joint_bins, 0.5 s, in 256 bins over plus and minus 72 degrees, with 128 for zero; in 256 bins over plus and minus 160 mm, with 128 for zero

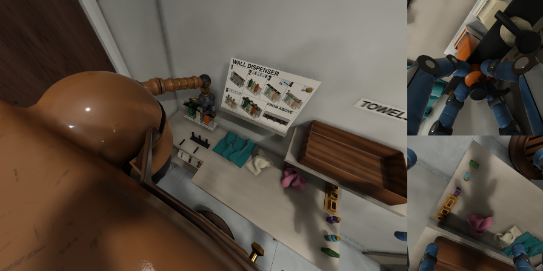R joints 83 74 -70 127 88 -115 -49, 487 -454 468, 0 0 -100, 0 100 0, 195, tips 0 -110 179, 109 0 179, 0 109 179, -109 0 179. L joints 76 76 -102 87 72 -70 -71, 670 599 197, 15 3 -99, -7 100 2, 27, tips 0 25 179, 23 0 177, -1 -22 178, -24 1 179. Torso joints 511. Base. Head 45 53. Camera 87 53 946, 42 42 -80, 71 -70 0

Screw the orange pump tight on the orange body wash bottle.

128 128 128 128 128 128 128 255 128 128 128 128 128 128 128 128 128 128 128 128 127 135 121 128 134 136 36 16 128 128 128 128 128 128 128 128 128 128 128 128 128 128 128 128 128 128
